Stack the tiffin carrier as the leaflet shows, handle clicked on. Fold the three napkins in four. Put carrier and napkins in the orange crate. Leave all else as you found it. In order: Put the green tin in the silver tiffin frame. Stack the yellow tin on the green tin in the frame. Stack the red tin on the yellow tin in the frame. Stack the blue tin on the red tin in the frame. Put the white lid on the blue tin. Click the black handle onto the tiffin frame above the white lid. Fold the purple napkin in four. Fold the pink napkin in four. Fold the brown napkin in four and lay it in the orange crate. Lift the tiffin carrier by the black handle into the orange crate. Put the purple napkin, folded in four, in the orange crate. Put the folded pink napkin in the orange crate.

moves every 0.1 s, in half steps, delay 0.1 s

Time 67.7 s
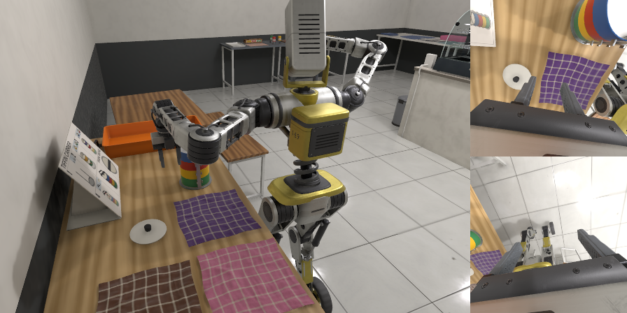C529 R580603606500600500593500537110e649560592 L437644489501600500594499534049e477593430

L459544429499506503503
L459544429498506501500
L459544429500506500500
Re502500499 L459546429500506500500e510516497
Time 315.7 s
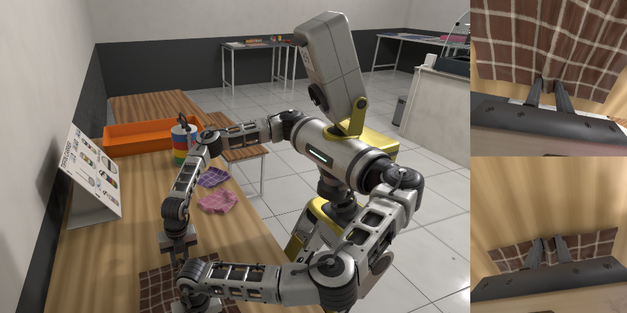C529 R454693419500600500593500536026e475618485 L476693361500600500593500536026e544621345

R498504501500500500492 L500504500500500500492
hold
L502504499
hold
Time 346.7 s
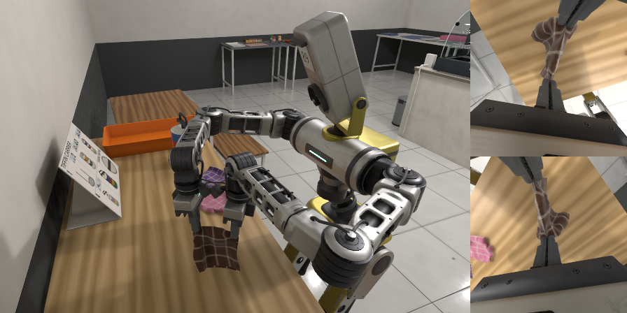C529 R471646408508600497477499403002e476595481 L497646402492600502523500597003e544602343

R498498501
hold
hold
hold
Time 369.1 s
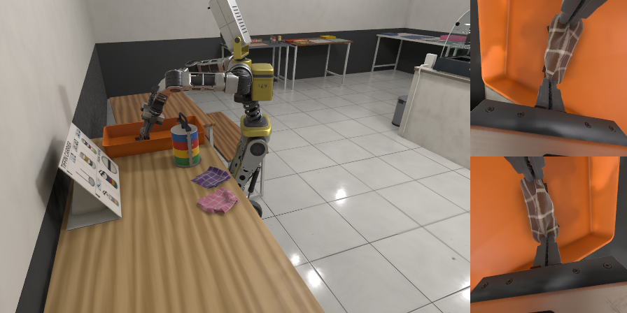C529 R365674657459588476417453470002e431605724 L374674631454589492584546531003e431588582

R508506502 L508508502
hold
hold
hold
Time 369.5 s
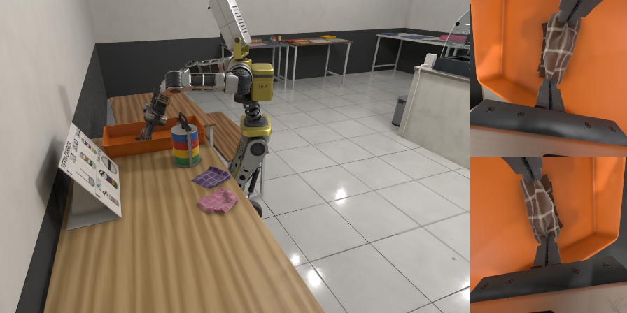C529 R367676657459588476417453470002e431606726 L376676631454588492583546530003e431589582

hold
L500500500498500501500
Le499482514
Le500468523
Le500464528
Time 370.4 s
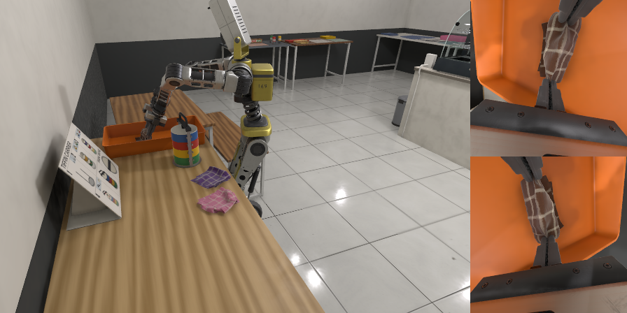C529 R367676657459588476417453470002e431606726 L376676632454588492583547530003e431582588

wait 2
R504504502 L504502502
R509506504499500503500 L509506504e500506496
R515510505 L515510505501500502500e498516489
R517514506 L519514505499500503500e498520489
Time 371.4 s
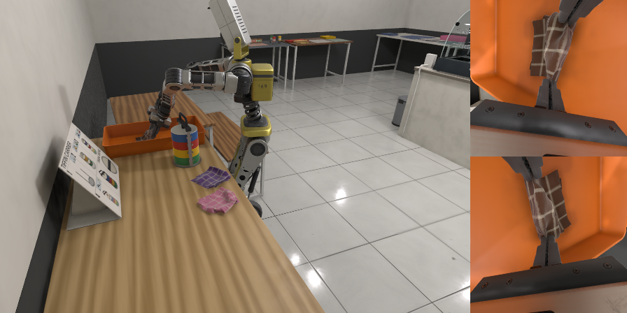C529 R373680659457587475418451470002e433607730 L382679634452587491582548530003e430588585

R531524510499500503500 L529522511498500504500e499530498
R527520510498500504500 L528520509499500505500e497518506
R524518509498500504500 L524518509499502505500e500520507
R520516507498500504500 L520516507e501522497
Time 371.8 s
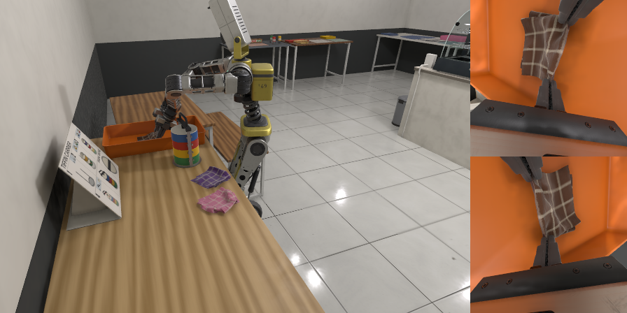C529 R379684662455586474419449470002e435610735 L388684636450586491581551530003e430594585

R515512505e505504509 L515512505498500501500e501522497
R509508504 L511510503e502522499
R504504502501500502500
R503504501 L502502499501500502500
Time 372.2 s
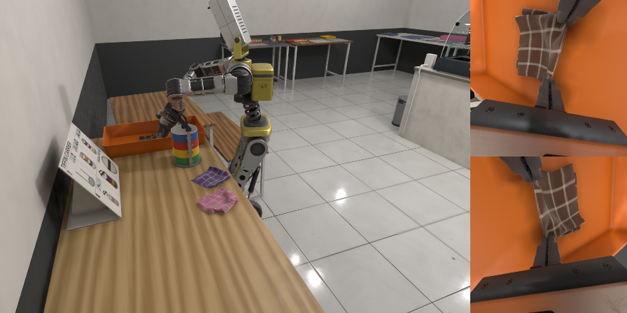C529 R382686663454584473420447471002e436611737 L391686637448585490580552529003e430598585

hold
hold
hold
L500500500e496480514
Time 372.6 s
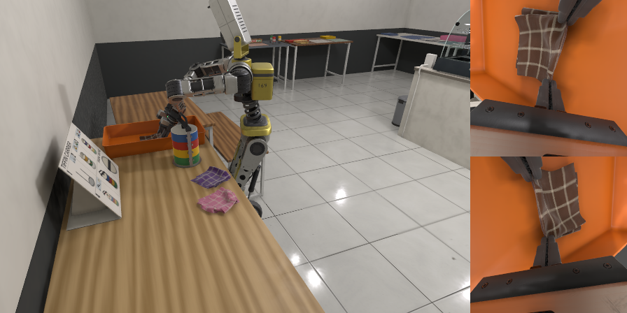C529 R382687663453584474421447471002e436611737 L391687637448585490580553529003e430599584

Le494468526
Re500502500 Le495460535
Le497468527
hold
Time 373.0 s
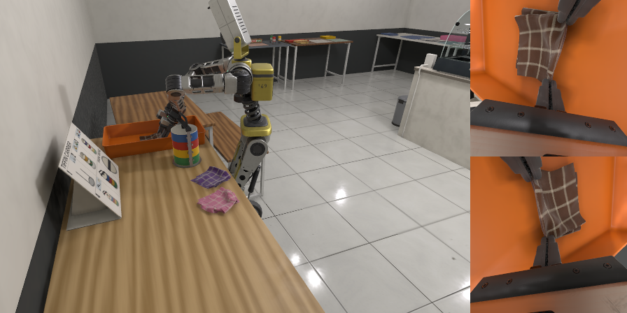C529 R382687663453584474421447471002e436611737 L391687637448585490580553529003e430593589

hold
hold
L500500500
hold
R500500500500500500508 L499500498500500500510
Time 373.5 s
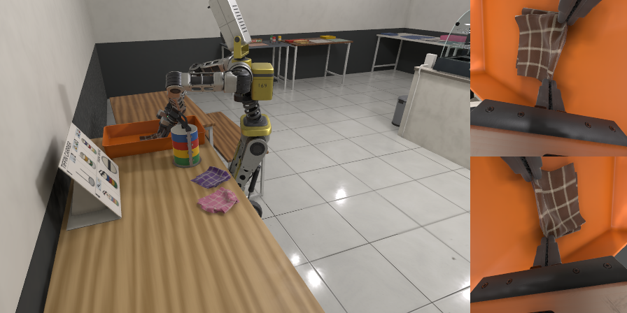C529 R382687663453584474421447471002e436611737 L391687637448585490580553529003e429591590

R497498499 L497498499500500500507
R494496497500500500516 L493496500500500500513e500508493
R490492494501500497500 L488492500501500497500e502508483
R493488495503500494500 L492488498502500492500e503506477
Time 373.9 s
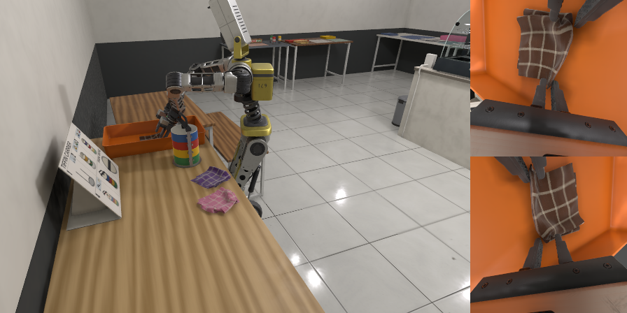C529 R381687663453585474420447471026e436611737 L390686637448585490580552529025e429592589

R503482498504500486500e493488492 L503482501504500486500e504500475
R516480504507500480500e492474493 L517480506507500480500
R526472513510500473500e490460494 L527472510510500473500
R527470510508500474500 L525470511509500476500
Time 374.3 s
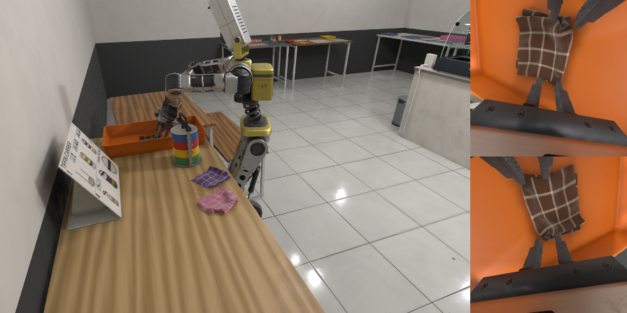C529 R383682663463590477415458469026e435608735 L392682638459591494586541531025e430592585

R516484504505500485500 L516484507505500485500
R505496501
hold
hold
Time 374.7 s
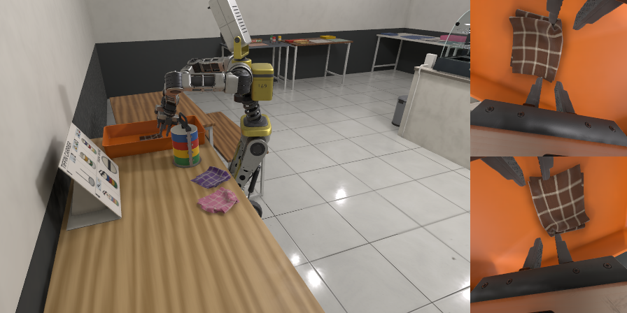C529 R386679664472594481411467468026e434603735 L395679639467594497589532532025e431589582

R501494502502498496500 L504486500500500493503
R503486505505498493503 L511472498501500486507
R507474508506498490500 L517454497502502476500
R510470510509496488500 L522442499503502468505
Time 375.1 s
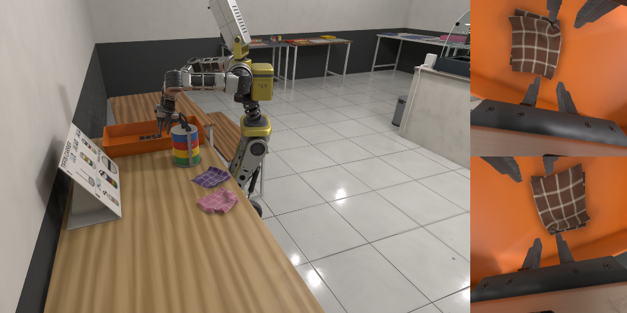C529 R386678665475595483411471466029e433602734 L396675639474597497591525532032e431588581

R510466510511496487500 L522432499502502467500
R510466510510496485504 L522428499502502467500
R510466513510498485500 L518420499502502476500e508466491
R510466513513498486500 L512412497502502487500
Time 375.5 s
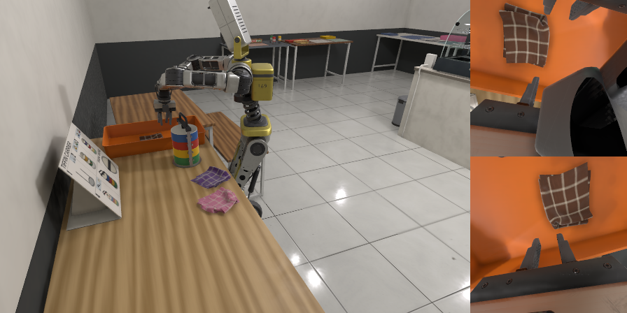C529 R389670667486598489409482462033e433598733 L401661638497600500595503531037e432583577

R510464513513496486500 L507406496500504496500
R509462511511496487503 L504406495
R510462513509496488500 L501406495500502500500e515454494
R508460514507496489500 L501404495500504500500e516454495
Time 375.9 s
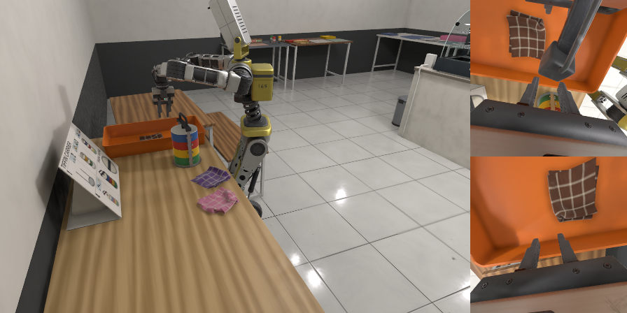C529 R391663670495600497409495458036e432594731 L402641638500600500596500529037e435574575

R506456515505494493500 L504406491e517458493
R504454514502492496500 L508410482500504500500e520462486
R504452514500490500500 L515424461500504500500e527468466
R504452514500492500500 L525444439500506500500e533478446
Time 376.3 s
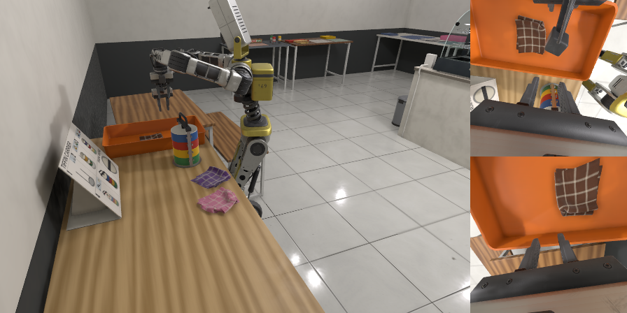C529 R392654673500600500411500455036e432589732 L403623635500600500596500527037e439565573

R501452513500492500500 L534468423499506498500
R503454512500492500500 L536488414499506498500
R504454514500492500500 L537496412500504500500
R502452515500492500500 L537498412500504500500
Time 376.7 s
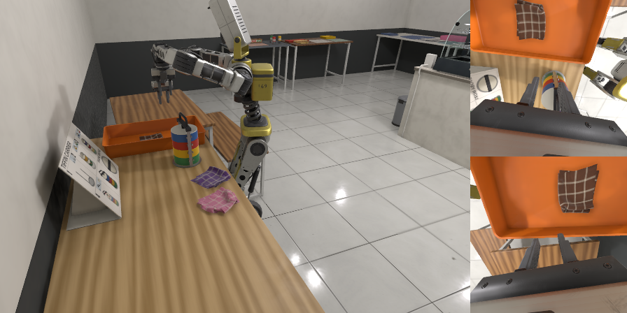C529 R393643676500600500414500448036e434584735 L411615618500600500598500522037e447563559

R502452515500492500500 L538496413500506500500e558512429
R503454512500492500500 L537496416499506498500
R503464512 L532498431499504498500
R501472509500496500500 L521500449
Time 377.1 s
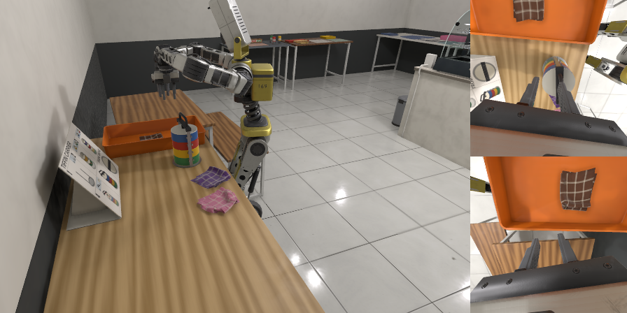C529 R393634678500600500417499444036e436580737 L418614602500600500598500519037e459566543

R500486504 L510500473
hold
hold
hold
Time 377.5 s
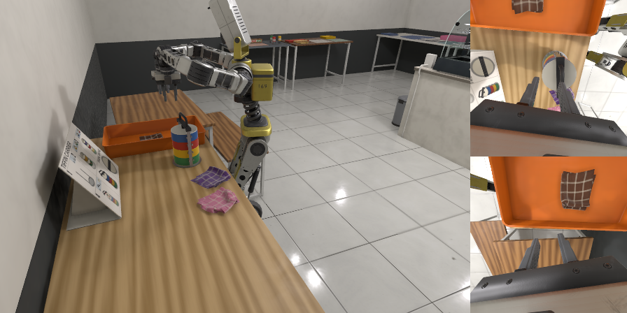C529 R393630680500600499418499442036e436578738 L421614595500600500598500518037e464569538

hold
L500500500500502500500
R501500495499498498500e501492497
R506496487495496499500e502488499 L500500500500500500500
R510492478490494499500e503488501
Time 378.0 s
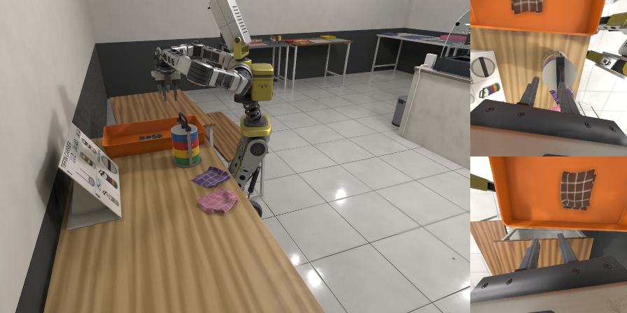C529 R393630679500600499418500442036e436578738 L421614595500600500599500517037e464569538

R516492472487490498500e503490501
R522488462482488497500e505486501
R528482453479486496500e506484503
R534476448475486496500e509478504
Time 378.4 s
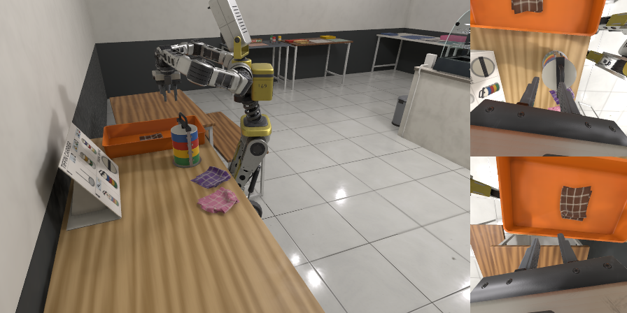C529 R397628673502599490422495437036e437575738 L421614595501600500598499518037e464569538

R542472441471484494500e509476504
R546468436468484493500e512474505
R550460431464484493500e514470504
R555454431461486493500e517468506
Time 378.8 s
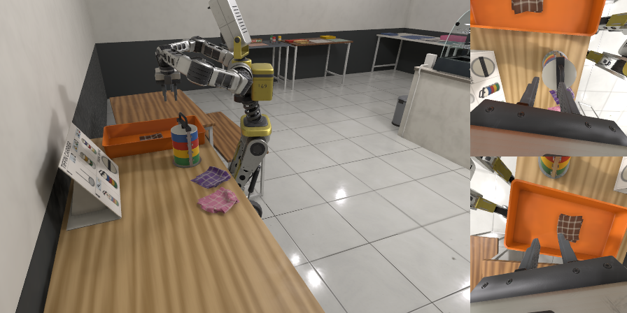C529 R405623661508595471430485431036e439570739 L421614595500600500598500518037e464569538

R558446429458490492500e517468506
R558440429458492492500e519466505
R558436432458496492500e522464506
R554432434456500491500e525464507
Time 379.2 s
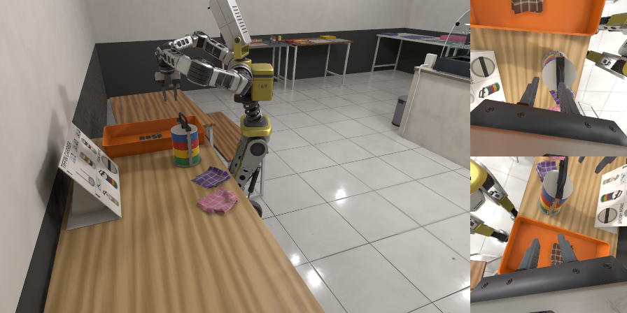C529 R417612646516582445434468432036e443563740 L421614595500600500598500518037e464569538

R547428441456506491500e526466508
R536428447458514492500e528464509
R526430453460520491500e532462507
R515434461463526492500e535464508
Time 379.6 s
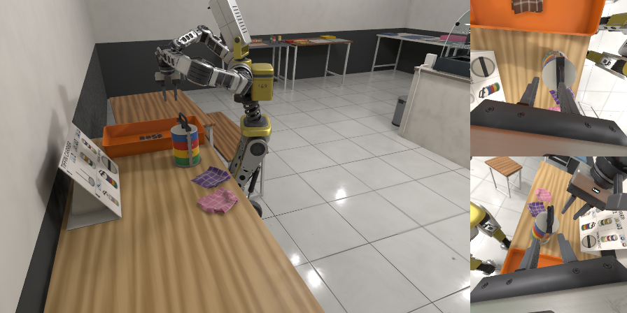C529 R427597633517560422429453448036e448555741 L421614595501600500598499517037e464569538

R500440472467532491500e535466508
R486450483473536493500e532470507
R466464490478538494500e523480503
R443472494480540498500e511490498
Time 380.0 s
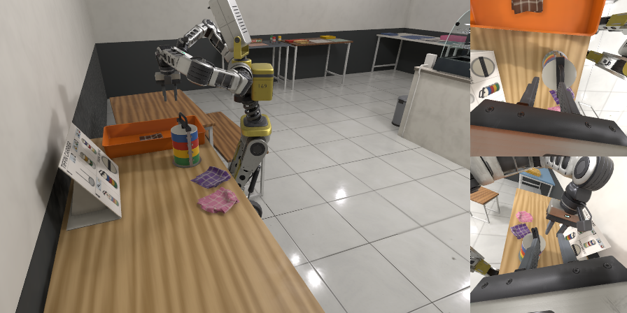C529 R428584627501539408418448477036e455547742 L421614595500600500598500518037e464569538

R412472500483546498500e497500495
R384476512487558498500e488508495
R372486530493566495500
R378510550503566489500e482516497
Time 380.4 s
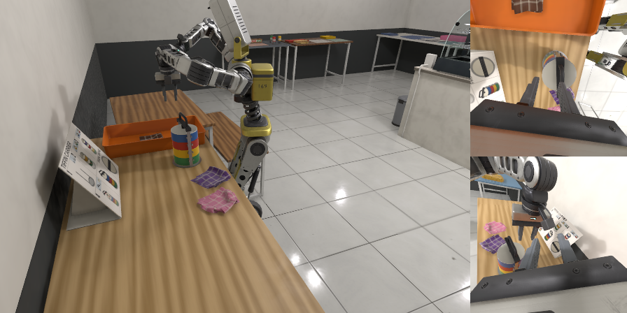C529 R410578627469527409415449514036e456546741 L421614595500600500598500518037e464569538

R394528561509564483500e480520498
R417548569516558477500e482518497
R441560574525552472500e484516496
R467570575531544466500e484514496
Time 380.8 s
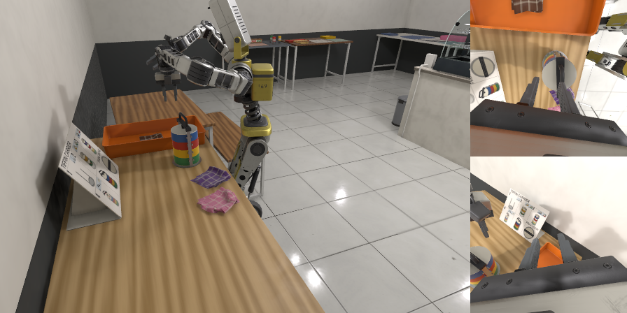C529 R390582637438536430423455545036e452550740 L421614595501600500598499518037e464569538

R491576572533536460500e485514495
R511576567533528458500e486512496
R531570561532518456500e488512495
R544564556532512456500e489510497
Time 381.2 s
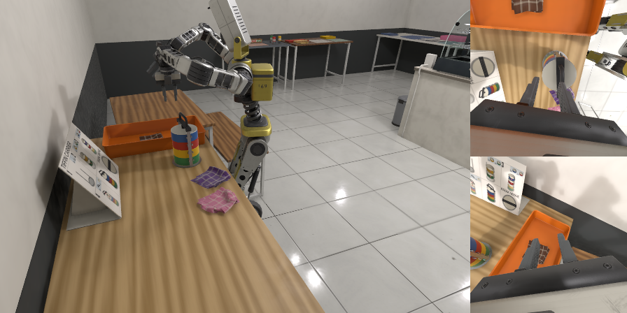C529 R385599654437569464427463558036e449553739 L421614595500600500598500518037e464569538

R553556548530508455500e490512494
R558544540525502455500e490510494
R559534535523498459500e491510496
R559526530519496461500
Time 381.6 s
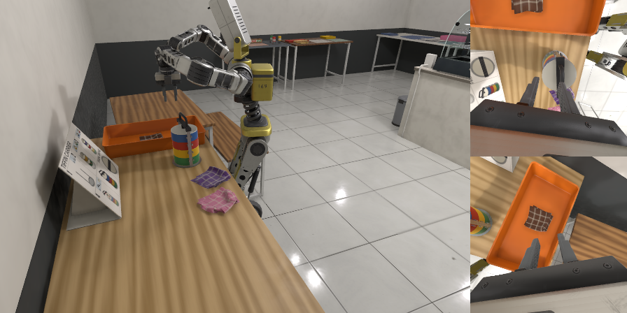C529 R394610664458589483422474556036e447555739 L421614595501600500598499518037e464569538

R556518525517494465500
R550510519514492469500
R544508516512492472500
R535504512509494479500
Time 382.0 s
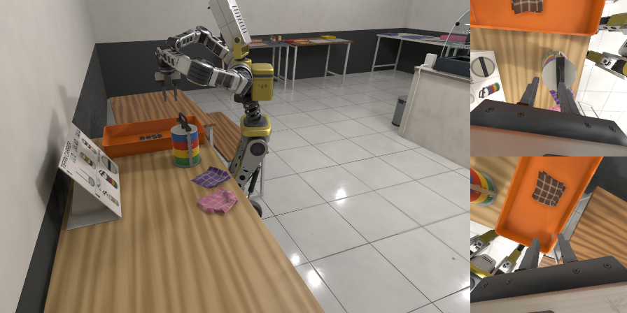C529 R407615670487599495414491549036e445557738 L421614595500600500598500518037e464569538

R524502509505496485500
R516500507503496489500
R509500504
R503500501
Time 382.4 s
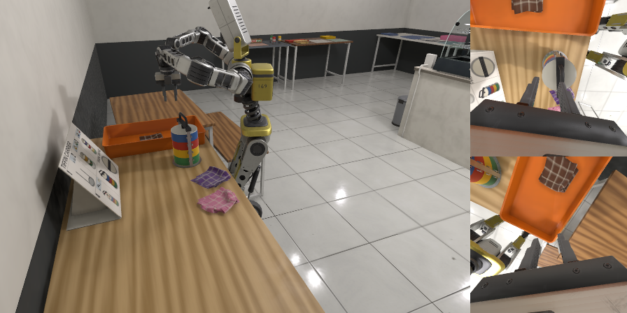C529 R413616672498600500411499546036e445558738 L421614595501600500598500518037e464569538

hold
hold
B500500502
B500500509
B500500519
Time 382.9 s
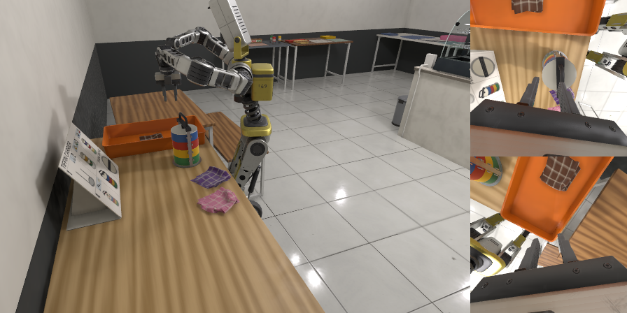C529 R414616672500600500411500545036e444558738 L421614595501600500598500518037e464569538

R499500498 B500500531
L501500497 B500500541
B500500551
R501500497 B500500559
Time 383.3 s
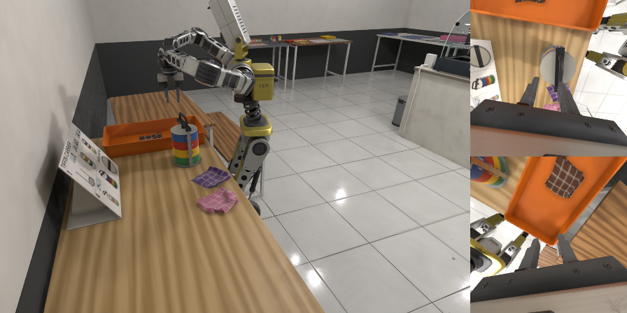C529 R412616664500600500407500538036e437558732 L426614587501600500597499526037e474569534

L502500499 B500500566
B500500572
B500500576
B500500579
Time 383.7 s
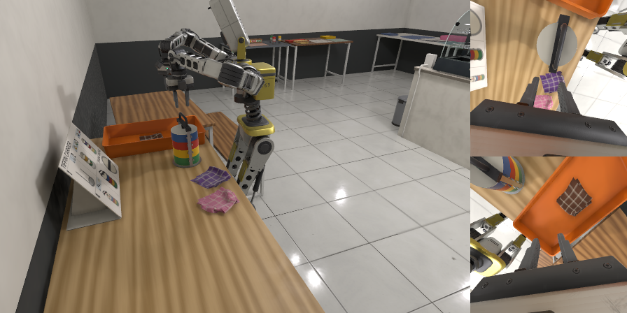C529 R412616643500600500402500519036e424558715 L440614571500600500590500544037e497569528

B500500581
B500500581
B500500579
B500500575
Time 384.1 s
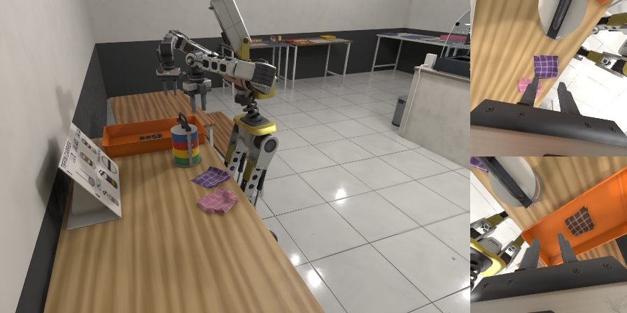C529 R416616622500600500400500499036e411558691 L459614557500600500579500561037e527569528

B500500570
B500500564
B500500557
B500500548
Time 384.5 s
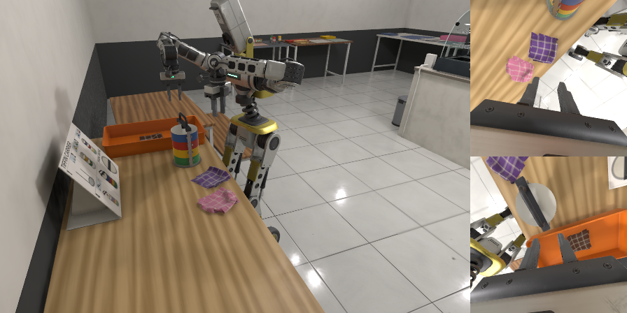C529 R425616601500600500403500477036e405558669 L481614547500600500564500577037e553569533

B500500538
R498500501 L498500501 B500500528
B500500517
R498500504 B500500507
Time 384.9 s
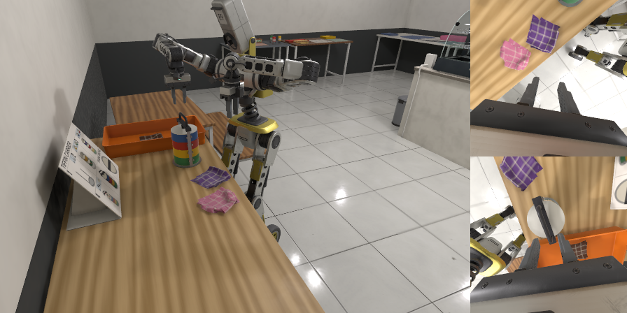C529 R433616589500600500407500463036e404558655 L496614543500600500552500585037e567569538

L498500501
hold
hold
hold
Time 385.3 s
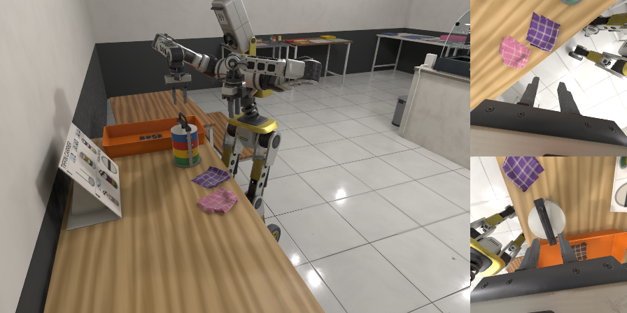C529 R433616588500600500407500462036e404558654 L497614543500600500551500586037e568569539

R500508500500498500500
R501516502
R502528503500496500500
R504536502500494500500
